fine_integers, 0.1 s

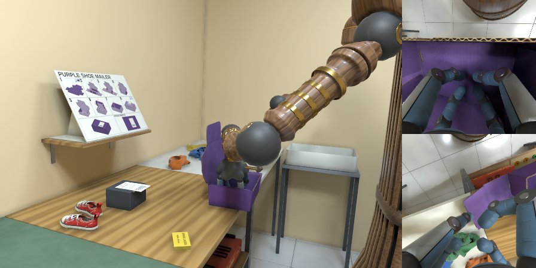R 463 -289 125, 18 8 -98, 89 42 19, 15, tips 0 0 179, 34 0 132, 0 34 132, -34 0 132. L 526 17 26, 2 -30 -95, -74 64 -22, 29, tips 0 24 178, 25 0 179, 0 -24 179, -25 0 179. Base. Camera 205 1184 471, 37 -91 -16, -92 -38 3
46282,-28893,12510,16161,25555,2458,1488,0,-5,17869,3394,-2,13237,-25,3442,13182,-3393,-11,13216,52635,1717,2594,12194,-27425,4370,2891,0,2411,17798,2479,0,17874,0,-2441,17855,-2465,30,17864,0,0,0

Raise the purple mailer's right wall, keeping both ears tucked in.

44617,-29023,9149,17580,23932,2942,1486,0,-26,17837,3407,-10,13219,-32,3481,13163,-3424,-12,13195,52438,1783,1678,12174,-27364,4383,4039,0,3559,18226,2517,-8,17890,-3,-2478,17872,-3270,532,18263,-9,-1,2
